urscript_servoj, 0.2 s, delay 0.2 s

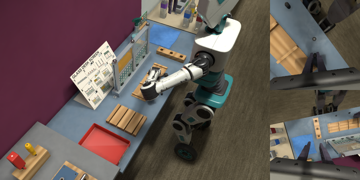R joints 124 53 -100 95 -67 105 64, 440 -290 1119, 0 0 -100, 34 94 0, 39. L joints 76 55 -113 123 62 -66 -45, 318 225 735, 0 0 -100, -86 50 0, 15. Torso joints 353. Base. Camera -97 1227 2108, 32 -56 -77, -87 -49 -1
servoj([2.1713, 0.9192, -1.7436, 1.6609, -1.1762, 1.8395, 1.1100]) # right
rq_move(176) # right
servoj([1.3192, 0.9618, -1.9751, 2.1488, 1.0853, -1.1575, -0.7769]) # left
rq_move(225) # left
set_torso([0.353])
set_base([0.000, 0.000, 0.0000])

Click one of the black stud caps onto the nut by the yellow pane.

servoj([1.4185, 1.0145, -1.9130, 2.2328, 1.2059, -1.2542, -0.8066]) # left
rq_move(254) # left
